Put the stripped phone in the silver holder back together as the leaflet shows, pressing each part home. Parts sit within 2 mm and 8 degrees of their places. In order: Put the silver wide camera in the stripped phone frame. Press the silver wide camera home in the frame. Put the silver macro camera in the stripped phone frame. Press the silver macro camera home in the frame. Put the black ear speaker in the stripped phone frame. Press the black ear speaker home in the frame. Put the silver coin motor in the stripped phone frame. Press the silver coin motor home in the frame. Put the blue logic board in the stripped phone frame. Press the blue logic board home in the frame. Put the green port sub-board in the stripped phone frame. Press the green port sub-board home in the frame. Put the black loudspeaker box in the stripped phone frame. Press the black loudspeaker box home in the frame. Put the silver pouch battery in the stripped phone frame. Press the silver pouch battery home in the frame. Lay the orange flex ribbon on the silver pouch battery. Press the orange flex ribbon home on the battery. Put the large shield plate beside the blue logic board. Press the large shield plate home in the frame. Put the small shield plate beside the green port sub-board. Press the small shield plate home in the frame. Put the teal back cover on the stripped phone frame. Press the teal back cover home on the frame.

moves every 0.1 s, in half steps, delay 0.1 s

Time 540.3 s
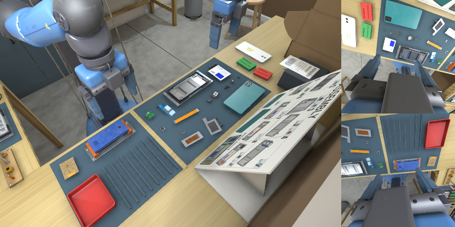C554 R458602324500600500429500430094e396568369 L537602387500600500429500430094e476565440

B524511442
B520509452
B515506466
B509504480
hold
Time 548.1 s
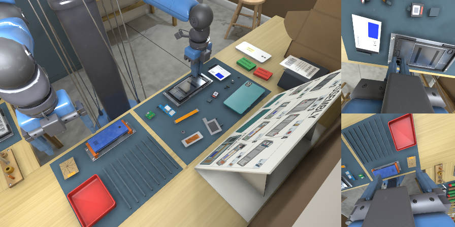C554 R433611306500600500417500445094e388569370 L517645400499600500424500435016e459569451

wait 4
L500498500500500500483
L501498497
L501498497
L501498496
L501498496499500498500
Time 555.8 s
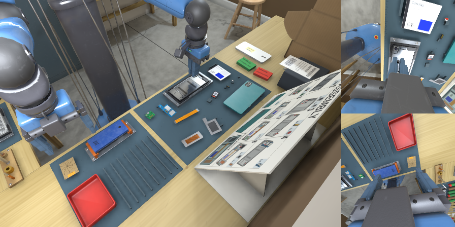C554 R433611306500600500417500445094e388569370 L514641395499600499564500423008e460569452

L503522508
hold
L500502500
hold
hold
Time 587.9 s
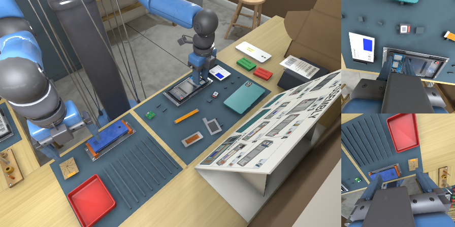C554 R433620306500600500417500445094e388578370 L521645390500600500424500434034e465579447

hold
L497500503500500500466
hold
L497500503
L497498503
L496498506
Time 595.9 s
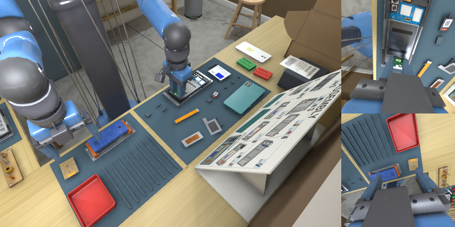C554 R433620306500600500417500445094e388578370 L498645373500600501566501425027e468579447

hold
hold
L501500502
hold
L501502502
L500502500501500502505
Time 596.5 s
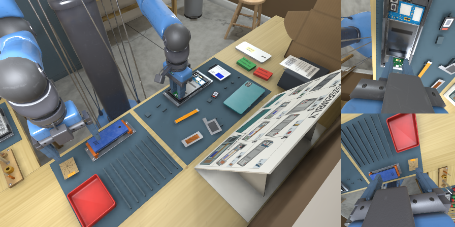C554 R433620306500600500417500445094e388578370 L498646373500600500566500425027e468579446

L500502500
L500500500
hold
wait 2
L500496500
L500492500499500498468
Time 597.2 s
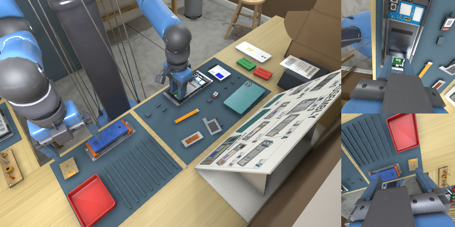C554 R433620306500600500417500445094e388578370 L499646373499600501566501425032e468579446

hold
hold
hold
hold
hold
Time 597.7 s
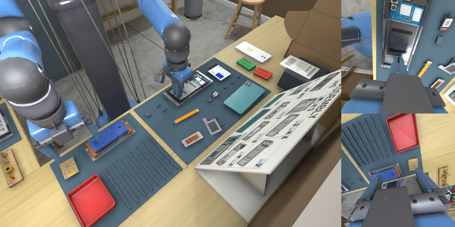C554 R433620306500600500417500445094e388578370 L498645373500600501566500425000e468579447

hold
L497500499
L497502499
L500508500
L501514502
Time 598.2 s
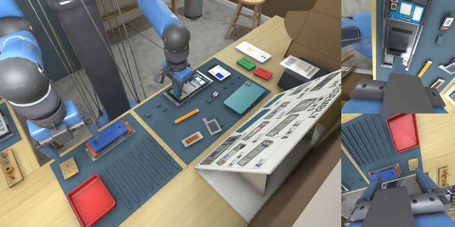C554 R433620306500600500417500445094e388578370 L498646373500600500566500425000e468579447

L501518502
L501524502
L501524502
L501524502
L501524502502500499500
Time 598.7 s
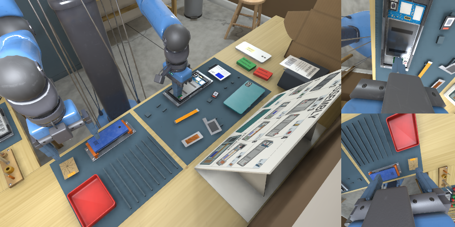C554 R433620307500600500417500445094e388578370 L498646373500600499566500425000e468579446

hold
L501520502502500499531
L501504502
L505486503
L528466501507496496500
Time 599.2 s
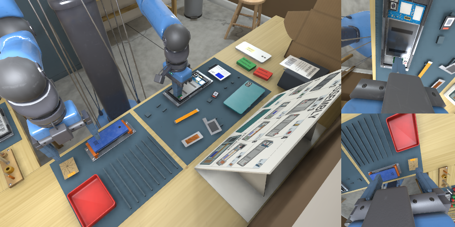C554 R433620306500600500417500445094e388578370 L498646373500600500566500424000e468579447

L555456501511492490500
L583468502515488487500
L604488503518484484500
L614500500519484481500
L609508499519486481500
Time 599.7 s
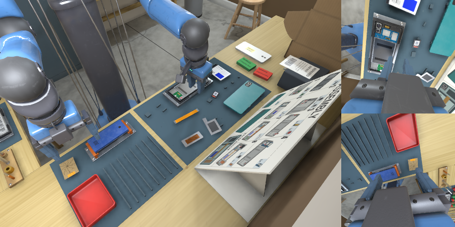C554 R433620306500600500417500445094e388578370 L519639373510599512573501432031e472579437

L577526502512490485500
L539538502506494492500
L514526504
L501508504
hold
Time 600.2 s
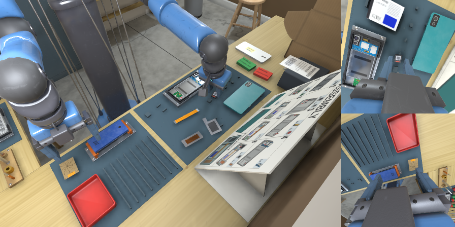C554 R433620306500600500417500445094e388578370 L533645374517596521578500437031e479577427

hold
L502508499
L504516501501498497500
L505518503
L503514501
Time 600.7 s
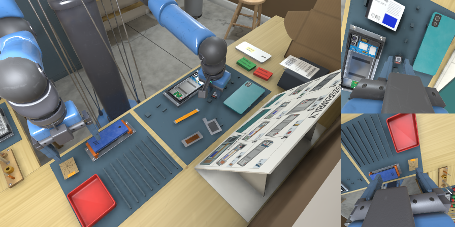C554 R433620306500600500417500445094e388578370 L533647374518596522578499437031e479577427

L501510502
L501506502
hold
hold
L500500500500500500497
hold
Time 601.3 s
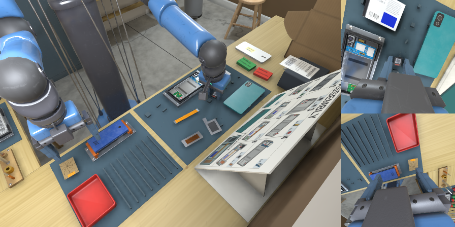C554 R433620306500600500417500445094e388578370 L534649374518596522578499438031e480577427

hold
L500498500
hold
L500500500500500500497
hold
L500500500500500500497
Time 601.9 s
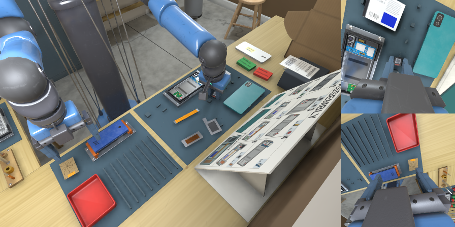C554 R433620306500600500417500445094e388578370 L534649374518596522578499438025e480577427

hold
L500498500500500500497
hold
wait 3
L497490499
L493476498498500501500
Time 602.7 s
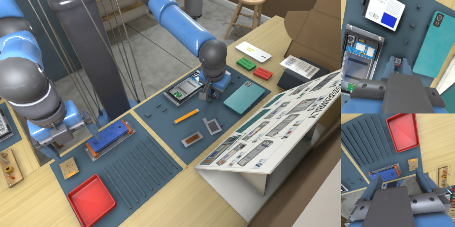C554 R433620306500600500417500445094e388578370 L534649374518596522578499438021e480577427

L483458499497502503500
L467446503496504506500
L439456508492508509500
L415476510489512512500
L400492510488512515500
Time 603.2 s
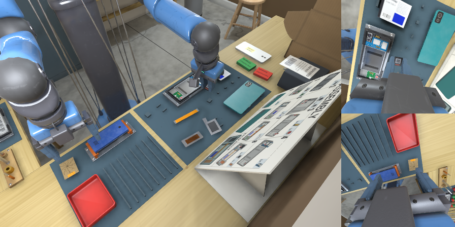C554 R433620306500600500417500445094e388578370 L524638375514598516575500434021e475578433

L398500511486512515500
L400504510486514515500
L406508508485512513500
L429522507489508510500
L457534504494506508500
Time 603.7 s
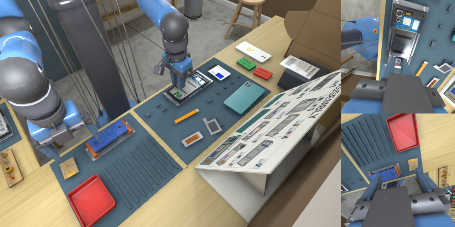C554 R433620306500600500417500445094e388578370 L497639377503600502567500426021e467579449

L479532501
L494520500
L500508500
hold
L500500500
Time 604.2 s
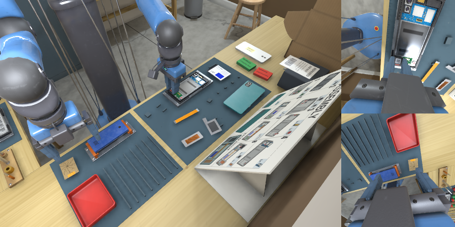C554 R433620306500600500417500445094e388578370 L494645378500600501565501424021e466578452

hold
hold
L500500500497500499500
L500500500496500499500
L498502501
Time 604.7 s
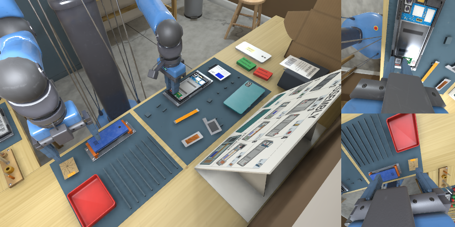C554 R433620306500600500417500445094e388578370 L494645378501600500565499424021e466578452

L498504501500500500505
L500502500500500500500
L500500500
hold
hold
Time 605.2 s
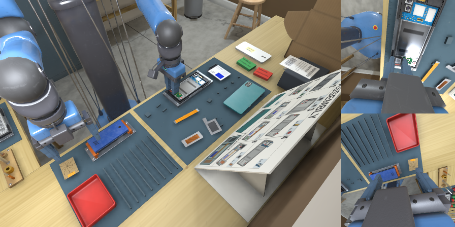C554 R433620306500600500417500445094e388578370 L493645378501600499565499424027e466578453

hold
hold
hold
L503500501500500500474
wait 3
L503498501503500501500
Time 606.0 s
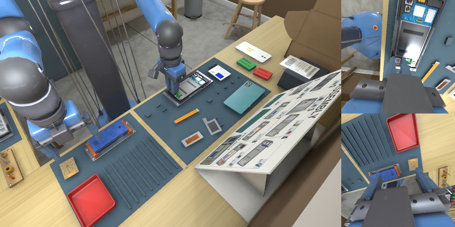C554 R433620306500600500417500445094e388578370 L494645378501600499565499424010e466578453

L503500501
L502508499
L500514500
L501520502
L501526502
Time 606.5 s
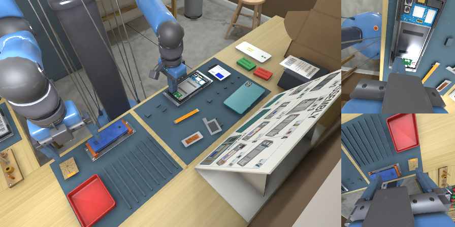C554 R433620306500600500417500445094e388578370 L494646378500600500566500424000e466578452

L501526502
hold
hold
L501508502
L503488503500500500540
